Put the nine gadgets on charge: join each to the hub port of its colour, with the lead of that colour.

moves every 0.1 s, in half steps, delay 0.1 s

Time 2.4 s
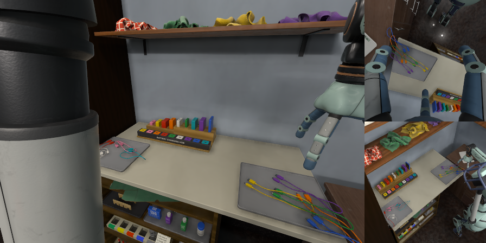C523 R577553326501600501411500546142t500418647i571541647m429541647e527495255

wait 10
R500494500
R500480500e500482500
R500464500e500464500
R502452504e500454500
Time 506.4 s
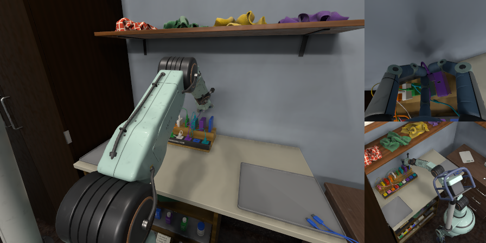C523 R534586503520554582533575443004t500496632i515506632m492504633e495520376

R498526497509516483500
R498526497509516483500
R498520497506510487500
R499512498502506492500
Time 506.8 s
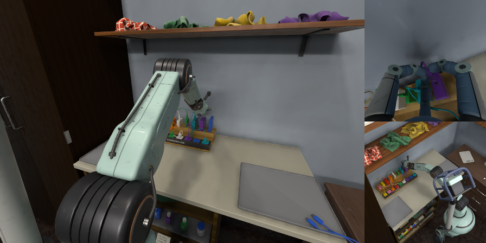C523 R534591503535546582536574443004t500496632i515506632m492504633e491521379

R499504498500504496500
hold
hold
hold
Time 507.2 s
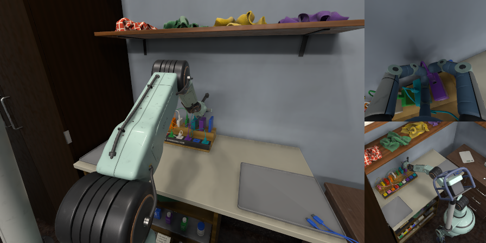C523 R534592503539544581537573442004t500496632i515506632m492504633e490522379

hold
R500502500
R499508498
R501512497
R499510498
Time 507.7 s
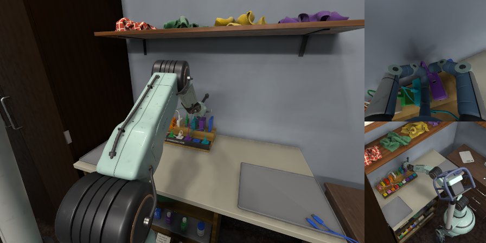C523 R534593502539544581537573442004t500496632i515506632m492504633e490522379

R500510500
R498510501
R499510503
R499508503
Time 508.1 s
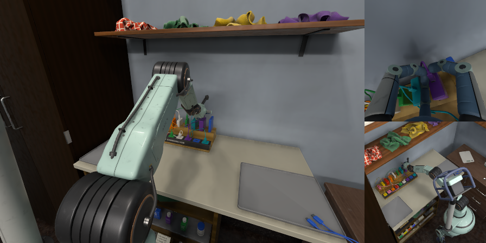C523 R534595502539544581537573442004t500496632i515506632m492504633e490523380

R501506502
R501506502
R499506503
R499506503
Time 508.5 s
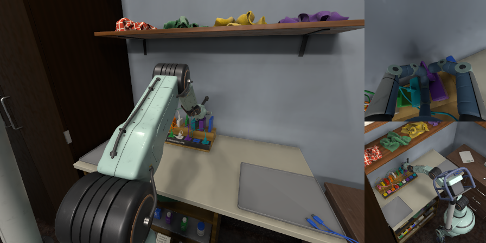C523 R534597503539544581537573442004t500496632i515506632m492504633e490524381

R499506503
R501508502
R499508503
R500500500
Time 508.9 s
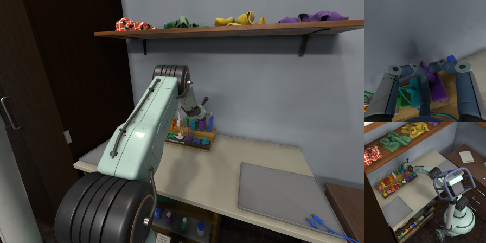C523 R534598503539544581537573442004t500495632i516505632m492504632e490525381

Rm510495493
hold
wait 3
R500504500
R501508497
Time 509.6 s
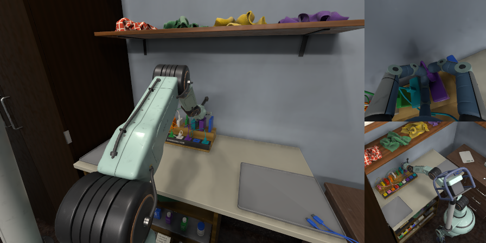C523 R533598503539544581537573442004t500495632i516505632m492504632e490525381

R498510492498498501500
R496512486498498504500
R495514484494496506500
R496512486492494510500
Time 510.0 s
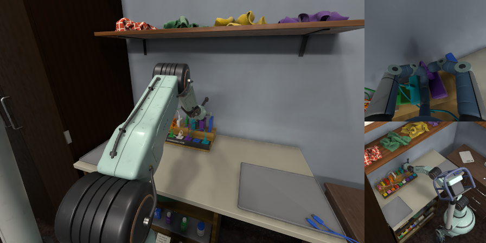C523 R533598502538545581536573442005t500494632i516504632m492503633e490524381

R496514489490492511500
R497516490490490511500
R497516495490490511500
R498516497490492511500
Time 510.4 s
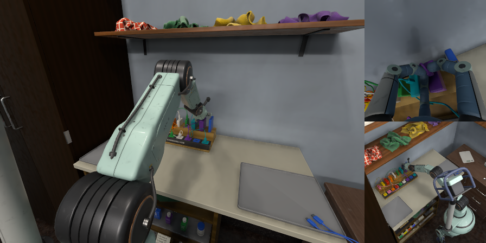C523 R532599500530552580535572440005t500494632i516503632m492502633e492522379

R498518497492496507500
hold
hold
Rt500509494i486499493m512496490
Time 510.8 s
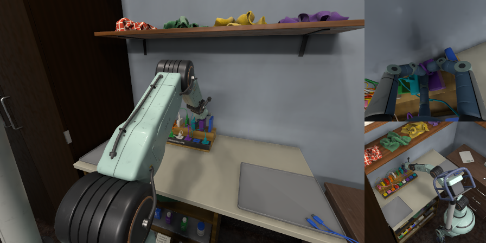C523 R532599499526555579534571439005t500494632i517502631m492502633e493522378

R497520499t500513490i480496488m518493484
R497526499t500516488i478494485m521491481
R499530498
R499534498i481498489
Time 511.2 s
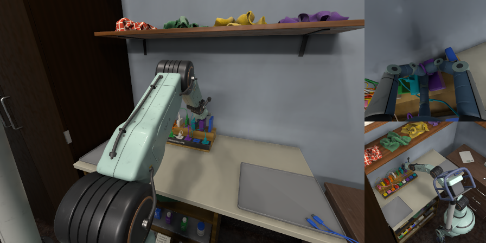C523 R532599500526555579534571439002t500494632i513499628m493501632e493522378

R502502503500500500500
R502502499498500501500
hold
Rt500515488i482497487
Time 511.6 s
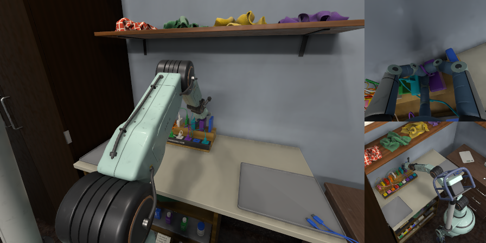C523 R532599500526555579535571439000t500495632i512499629m493503632e493522378

Rm520489481
hold
R500500500500500500500
hold
Rt500515488m521489481
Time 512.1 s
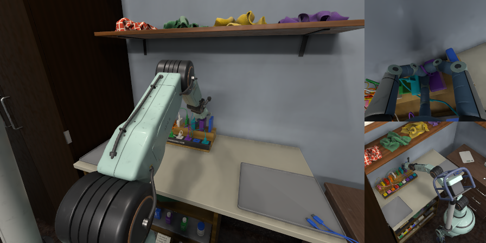C523 R532599500526556579535571439000t500496632i512499630m493503632e493522378

Ri482497487
Rm521488481
R500500500
hold
Ri481497486
hold
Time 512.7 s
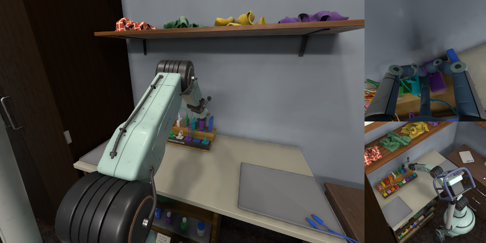C523 R532598500525556579535571439000t500497632i511499630m493504632e493522378

R500500500
hold
hold
hold
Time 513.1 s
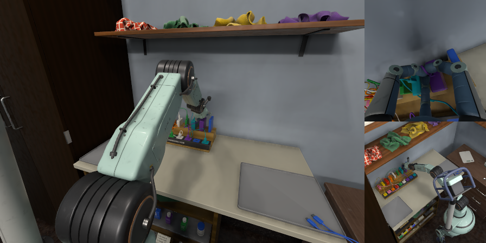C523 R532598500525556579534571439000t500497632i511500630m493504632e493522378

Ri483494486
Rt500507493i489497492m514492488
Rt500494499i498502499m501499497
Rt500486501i505506502m492504500
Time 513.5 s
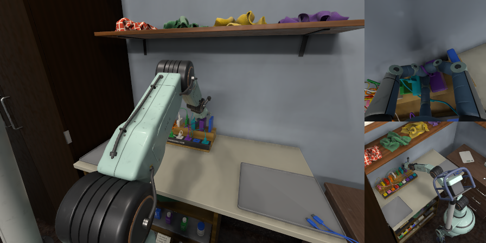C523 R532598500525556579535571439000t500497632i511499630m493504632e493522378

Ri506508503m492504501
Rt500490502i505508503m493505501
Rt500494501i503508502m496502501
Rt500495501i502508502m499501500
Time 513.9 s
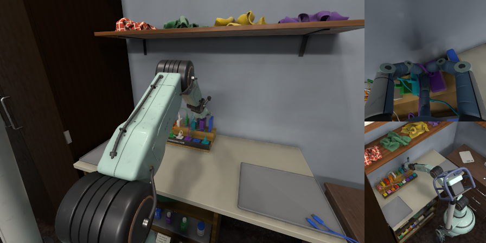C523 R532598500526555579535571439017t500484632i517504632m486508632e493522378

R501502497i500508501
R499504491498500501500i499508501
R498504485t500499501i498508501
R496498479498500501500
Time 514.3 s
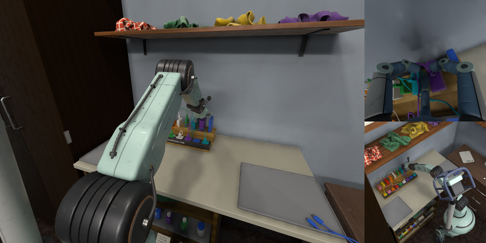C523 R532598500526556579535571439022t500480633i518507633m485509633e493521378

R494490475t500501500i497508500
R492478475t500502500i498501499
R491472473i499496499
R493478476t500502499i500495499
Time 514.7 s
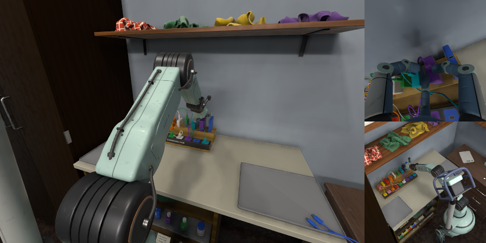C523 R531596495526556579534571438023t500481633i516514633m485509633e492516375

R495486484
R499494494t500501500
hold
hold
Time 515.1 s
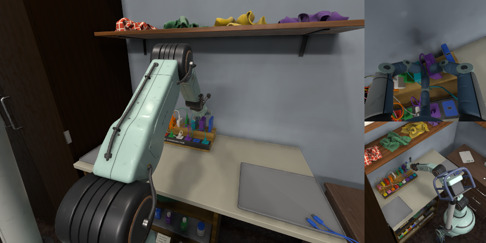C523 R529592491525556579534571438020t500482632i516509632m485509633e491511372

hold
R498494492t500498500i501501500m498501500
R495488484
R496482474497502502500
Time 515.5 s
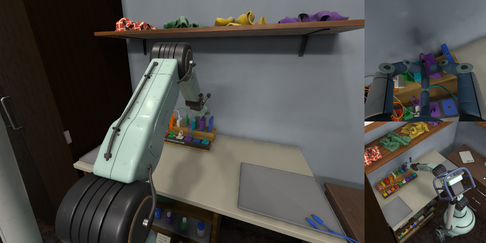C523 R529591490525556579534571438021t500482633i516509632m484509633e491511371

R499482463495502503500
R507482449493504504500
R517484436490508506500
R527490425487510510500
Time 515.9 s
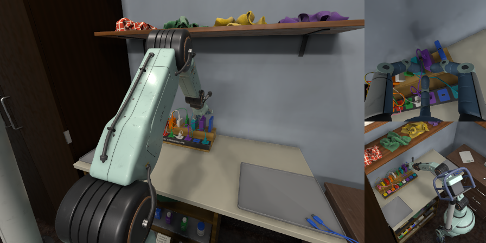C523 R530588481526560576531569435023t500481633i517510633m483510633e490504366

R538496416484514512500
R549506412482516513500
R556514408481520514500
R562518406481522514500
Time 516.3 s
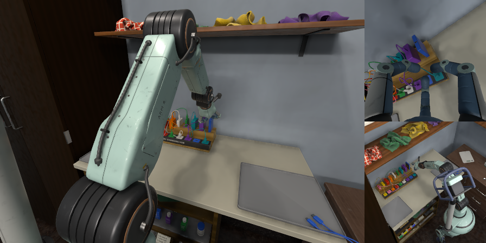C523 R538588462528571565517563424023t500481633i517510633m483510633e492496357

R564520405481522514500
R562520406482524516500
R562520406482526516500
R562518406482526516500
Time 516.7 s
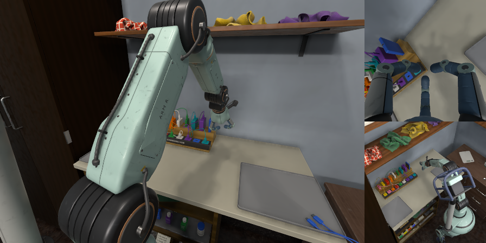C523 R552593441529582550496553415023t500481633i517510633m483510633e496492350

R563518408483526515500
R563520408486528515500
R562522406484528517500
R561520407484528517500
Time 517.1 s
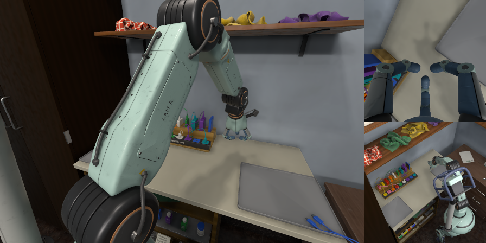C523 R565597420527590535472541413023t500481633i517510633m483510633e501491345

R562520406486530515500
R561520407488530514500
R562520406488530514500
R563520408488530514500
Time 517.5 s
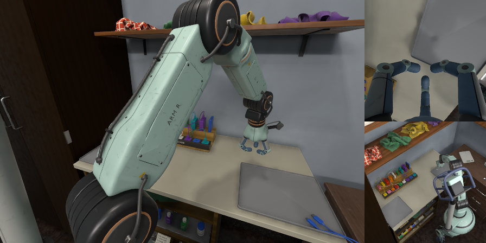C523 R579602399521596520450528419023t500481633i517510633m483510633e509493341

R562520406489530516500
R562522406490532515500
R562522406491530512500
R561522407491530512500
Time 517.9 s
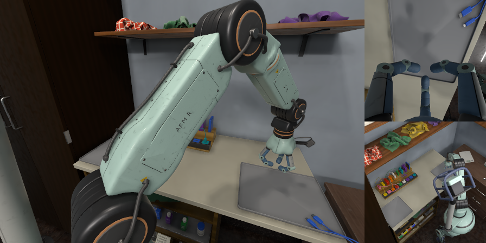C523 R592606378513599509429516431023t500481633i517510633m483510633e519497337

R558524411492528514500
R555528420495526510500
R550532425495522508500
R544534434495518508500
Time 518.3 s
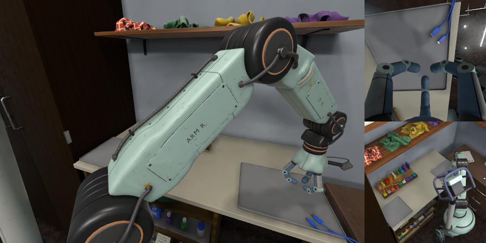C523 R605612358505600503415506447023t500481633i517510633m483510633e531504331

R535534446497516507500
R527532460498512504500
R519526470498506501500
R512518481498504501500
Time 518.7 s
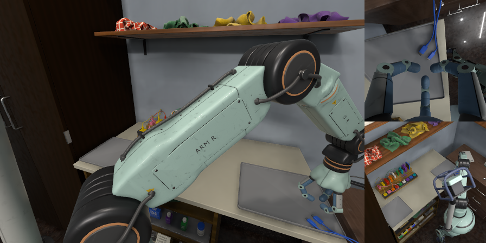C523 R612619347500600500410501456023t500481633i517510633m483510633e539512327

R507514489
hold
hold
hold
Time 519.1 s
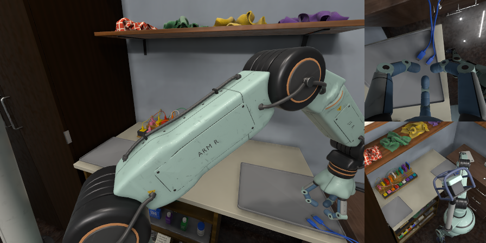C523 R613621345500600500410500457023t500481633i517510633m483510633e541515326

R501512502t500498500i502501500m499501500
R504528502
R508544505
R509554506m499500500
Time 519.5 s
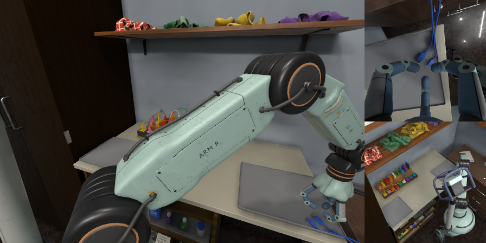C523 R614626346500600500410500457026t500479633i518511633m482511633e542517327

R507552503500498500500
R504540502
R501526502
R500516500
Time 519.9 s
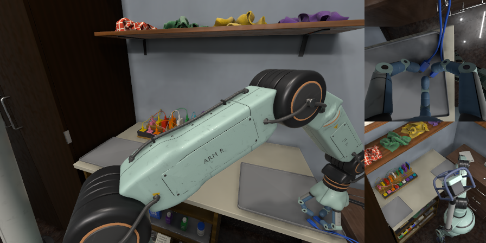C523 R615636346500600500410499456027t500479633i519511633m482510633e546524328

hold
R500502500
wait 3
R500502500
R500504500
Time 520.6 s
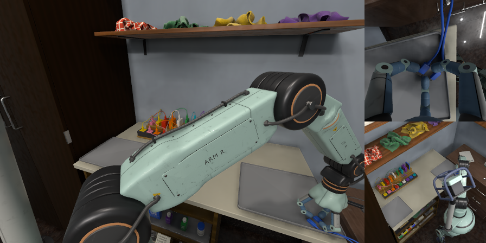C523 R615637347500600500410500456027t500479633i519511633m482510633e547525328

R500504500
R500504500
R500504500
R500504500
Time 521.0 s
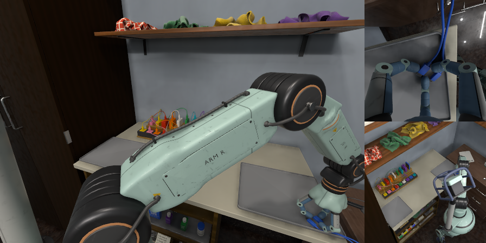C523 R615638347500600500410500456027t500479633i519511633m482510633e547525328

R500506500
R500506500
R500500500
Ri500499501
R500500500
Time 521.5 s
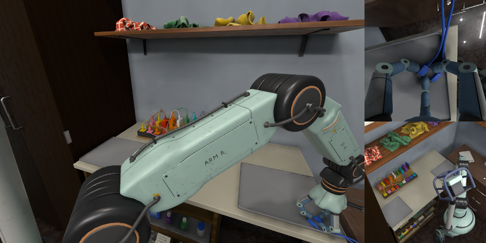C523 R615638346500600499410500456027t500479633i519511632m482510633e547526328

hold
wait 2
Rt500505500i495497500m505498500
hold
Rt500505500m505497500
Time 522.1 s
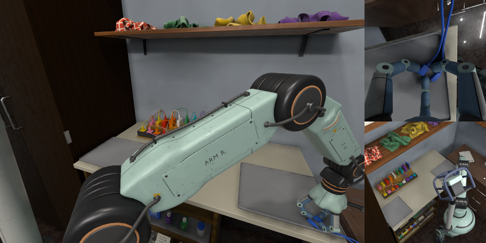C523 R615638346500600500410500456023t500481633i517510633m483510633e547525328

Rt500499499i500500499m505497500
Rt500501498i496498497m502498498
Rt500504497i493496496m504497496
Rt500507497i491495495m506496495
Rt500506497
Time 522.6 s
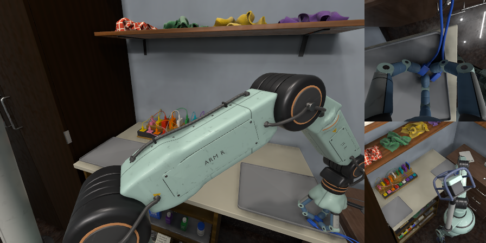C523 R615638346500600500410500456020t500481633i516509633m486508633e547525328

hold
R499498505t500506496i495494496m503496497
R498494513
R499494517m502496498
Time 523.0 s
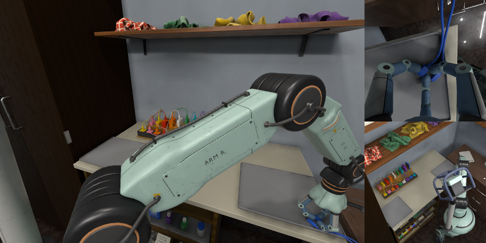C523 R615638347500600500410500456016t500481633i513509632m489508631e547525329

R499496522
R498500524i497493497m501496498
R497502523
R498504515
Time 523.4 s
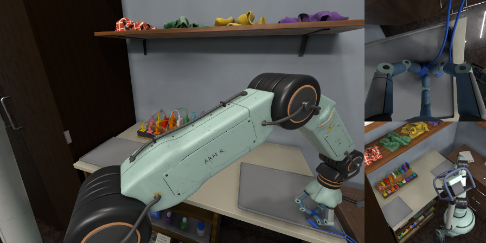C523 R615637351500600500410500456016t500481633i513509632m489508631e546526331

R499504510
hold
hold
Rm500495499
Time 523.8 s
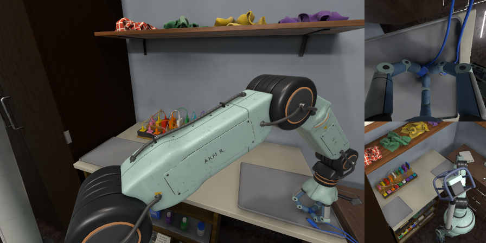C523 R615638354500600500410500456016t500481633i514508632m489508631e546527332

hold
Rt500504497i498496498m500497499
Rt500501500i500499500m501500500
Rt500498500i502501500m499501500
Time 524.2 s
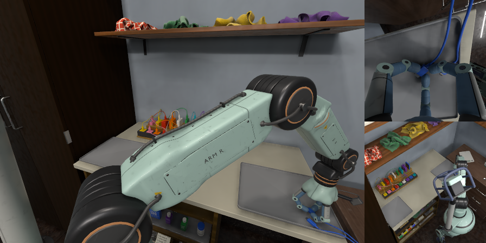C523 R615638354500600500410500456017t500480633i514508632m489507631e546527332

Rt500497500i503502500m497503500
Rm497502500
hold
Rt500501500i502501500m497501500
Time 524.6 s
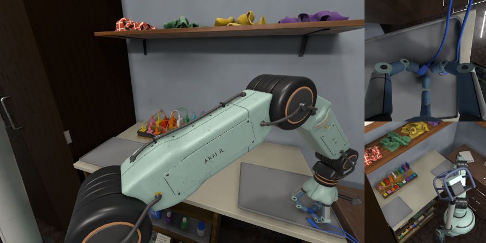C523 R615638354500600500410500456023t500478633i517510632m487509631e546527332

Rm496501501
R500498500
R500492500
R500486500m498500501
R500478500
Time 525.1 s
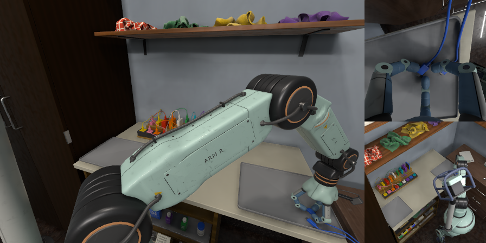C523 R615637354500600500410500456026t500479633i518511632m483510632e546526332

R500476500
R500486500
R500496500
hold
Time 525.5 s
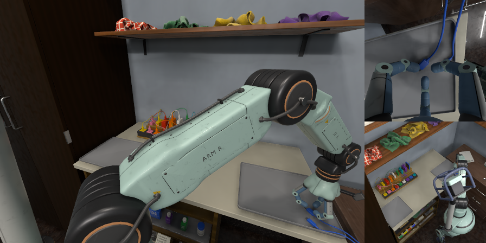C523 R615633354500600500410500456026t500479633i518511632m482510633e545524331

hold
R502506487500502500500t500502499i499499499m502499499
R505512474t500504498i496498498m504498498
R506518475t500502499i499499499m502499499
R506522482t500503499i497498499m504498498
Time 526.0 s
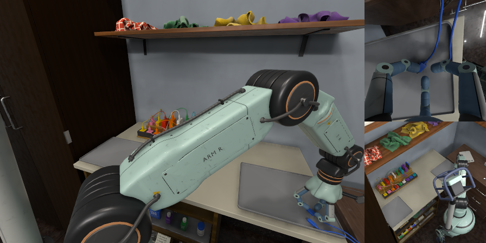C523 R615634351500600500410500457023t500480632i517510631m483509632e546524330

R502520492t500499501i501500502m499501501
R500514496
R500506500t500498501
hold
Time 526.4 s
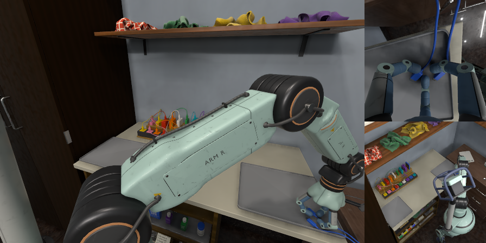C523 R616638349500600500410500457021t500481632i516509632m484509632e547526329

hold
hold
R500502500
R500506500
R500508500
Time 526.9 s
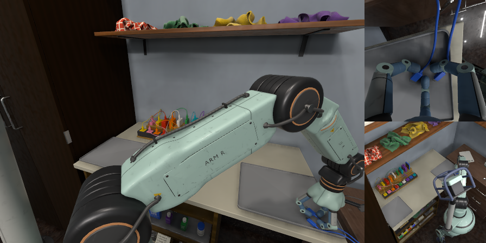C523 R616638349500600500410500457023t500480632i517509633m483510632e547527329

R500500500
hold
Ri501501500
hold
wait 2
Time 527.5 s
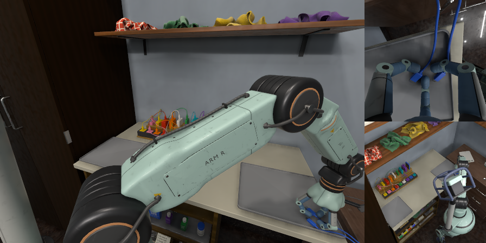C523 R616639349500600500410500457024t500480632i518510633m483510632e547527329

Rt500505500i496497500m504498500
hold
Ri496497500m504498500
Rt500504500i495498500m501499500
Rt500504500i495498500m499500500
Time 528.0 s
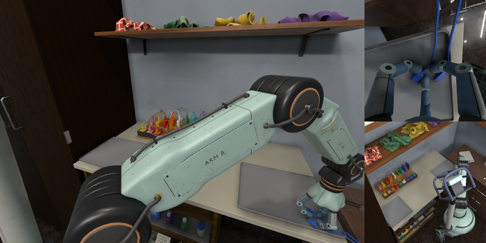C523 R616639349500600500410500457016t500484633i514508633m486509633e547527329

Rt500504500i495498500
Rt500505500i496497500
Rt500502500i495497500
Rt500499500
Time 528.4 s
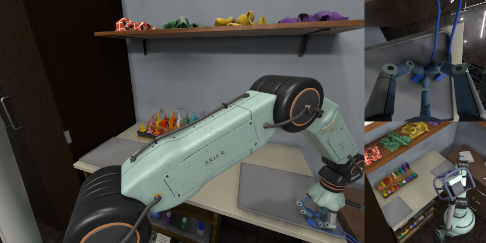C523 R616638349500600500410500457011t500488633i509506633m485509633e547527329

Rt500499499i495496499
R498502501i494496499
hold
Ri494497499
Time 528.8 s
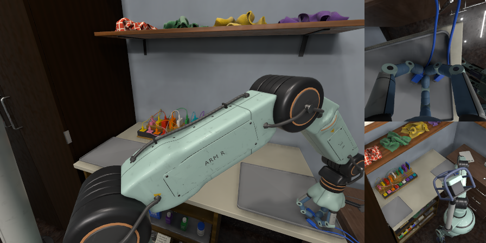C523 R616638348500600500410500457010t500486633i506503634m485509633e547526329

Rt500502499i497499498m502498499
Rt500505497i494497495m506496497
Rt500508495i492495492m509494494
Rt500508495i491494492m509495494
